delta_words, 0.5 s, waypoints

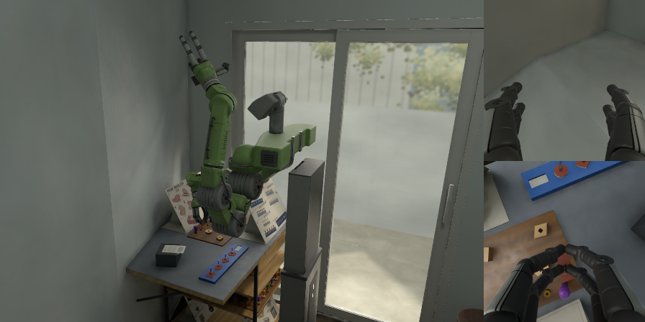R -213 977 2052, 26 92 -29, -75 0 -66, 0, tips 18 -5 146, 18 8 146, -18 9 147, -18 -9 147. L -179 6 1403, -47 -68 56, 8 60 80, 126, tips 18 74 147, 18 -74 147, -18 -74 147, -18 74 147. Base. Camera 1099, 0 28 96, 100 -2 0

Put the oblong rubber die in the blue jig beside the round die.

R up 8 away 1 cw 1 open 1t500502499i500497499m500495498r500505498 L up 8 tipaway 0i500500500m500500500r500500500 B500500500
